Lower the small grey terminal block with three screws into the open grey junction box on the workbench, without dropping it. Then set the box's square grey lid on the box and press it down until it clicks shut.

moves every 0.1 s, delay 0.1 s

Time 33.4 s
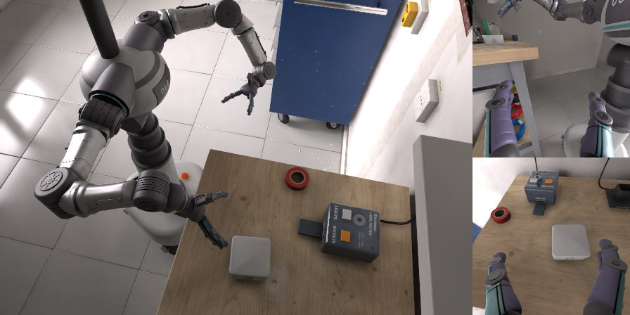C557 R497675324577564494496496400083t500442591i508557592m492557592e414668336 L507718440444507418418512557083t500550596i508451597m492451597e500674497

R495496505500500500500
R498498502
hold
hold
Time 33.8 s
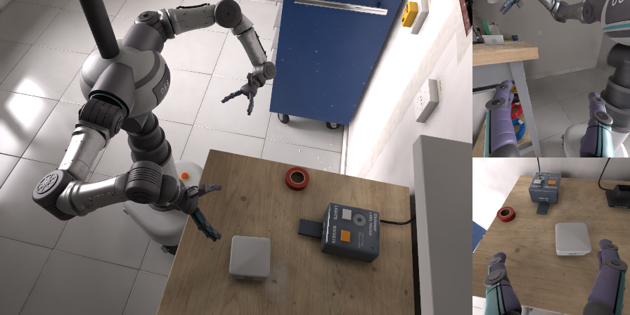C557 R495673327577564494496496400083t500442591i508557592m492557592e413670336 L507718440444507418418512557083t500550596i508451597m492451597e500674497

hold
hold
hold
hold
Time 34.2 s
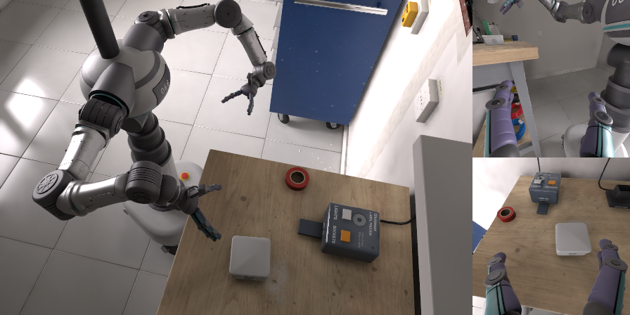C557 R495672327577564494496496400083t500442591i508557592m492557592e413669336 L507718440444507418418512557083t500550596i508451597m492451597e500674497

hold
hold
hold
hold
